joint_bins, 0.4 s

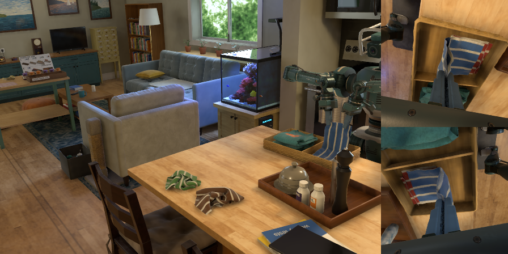R joints 105 36 -94 114 99 -77 -15, 411 -62 173, 12 21 -97, -99 -4 -13, 3. L joints 115 28 -103 113 104 -69 -7, 405 29 176, 13 -20 -97, 99 3 13, 3. Torso joints 458. Base. Camera 2108 972 843, -57 -75 -33, -78 62 -5

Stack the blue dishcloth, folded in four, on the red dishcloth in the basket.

123 134 122 159 111 137 153 0 130 128 119 155 115 141 154 0 127 128 128 128
